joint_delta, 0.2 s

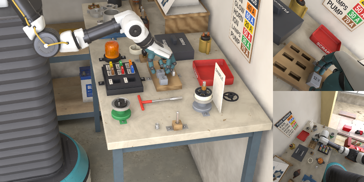R joints 21 18 86 16 -70 2, 552 -354 49, 0 0 -100, 100 -5 0, 36, tips 15 21 125, 24 72 126, 6 72 126, -10 41 66, -22 39 59. Torso joints 425. Base. Camera 144 -1679 895, 19 80 -56, 97 -24 -1

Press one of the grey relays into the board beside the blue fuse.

R498497490499513497489t500505500i500493500m500495500r500500499l500500500 B500500500
